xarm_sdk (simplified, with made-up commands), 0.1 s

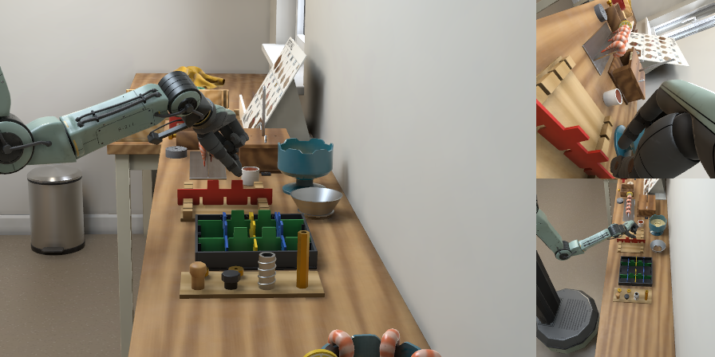R 570 345 96, 52 14 -84, 0 99 17, 3, tips 19 40 148, 21 73 150, 8 52 89, -13 49 80. Camera 660 -1510 591, -1 96 -27, 100 2 2
arm.set_servo_cartesian([570.0, 345.1, 96.1, 168.7, 31.0, 174.0])
arm.set_gripper_position(22)
arm.move_thumb(19.2, 40.3, 148.4)
arm.move_index(21.3, 72.6, 150.4)
arm.move_middle(8.4, 52.1, 89.0)
arm.move_ring(-13.5, 48.6, 79.5)

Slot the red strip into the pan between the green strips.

arm.set_servo_cartesian([570.1, 346.2, 88.0, 168.7, 31.0, 174.5])
arm.set_gripper_position(24)
arm.move_thumb(19.2, 40.1, 148.5)
arm.move_middle(8.4, 52.4, 88.8)
arm.move_ring(-13.5, 48.6, 78.9)
